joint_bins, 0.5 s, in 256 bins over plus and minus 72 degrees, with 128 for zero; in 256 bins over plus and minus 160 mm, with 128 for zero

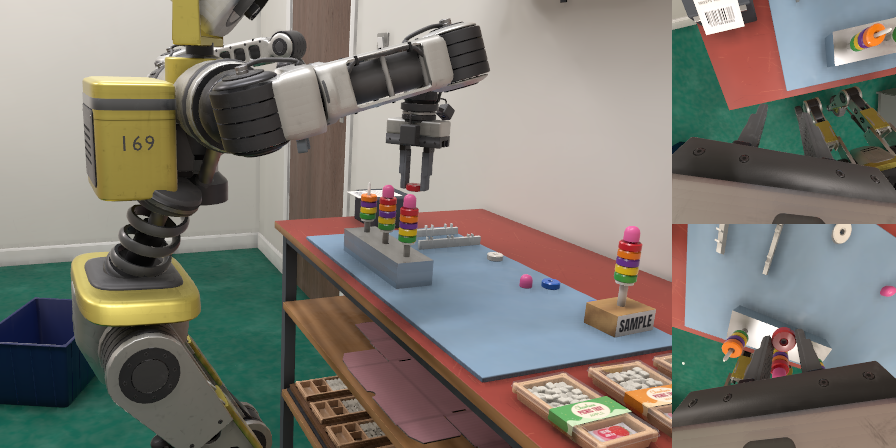R joints 106 6 -101 78 107 -84 37, 458 29 163, 0 0 -100, 53 -85 0, 31. L joints 118 79 -98 132 103 -91 24, 331 277 205, 16 -9 -98, -49 -87 0, 44. Torso joints 365. Base. Camera -208 -993 386, 43 87 -25, 90 -43 4

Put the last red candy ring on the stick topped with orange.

135 111 135 125 134 123 160 56 128 128 128 128 128 128 128 102 128 128 128 128
